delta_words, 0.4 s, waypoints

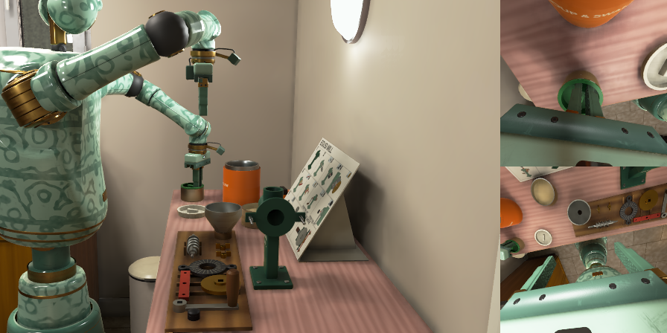R -124 153 1421, 0 100 0, 11 0 -99, 110. L -178 475 1844, 0 100 0, -39 0 -92, 8. Base. Camera 530, 0 21 98, 100 -2 0

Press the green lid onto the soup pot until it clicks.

R left 1 L down 2 tipaway 0 open 15 B500500500
